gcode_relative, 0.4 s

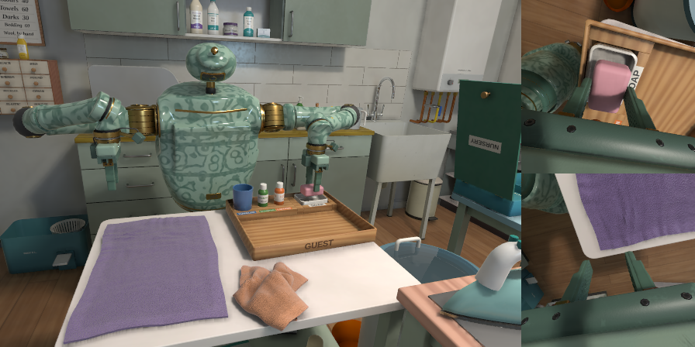R 352 -325 152, 0 0 -100, 100 -4 0, 49. L 349 319 85, 0 0 -100, 100 0 0, 48. Base. Camera 1315 -215 495, -89 31 -32, 32 95 4

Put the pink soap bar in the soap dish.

T2 G91 G1 X-0.8 Y0.8 Z-18.5 A0.0 B0.1 C0.3 S36.9
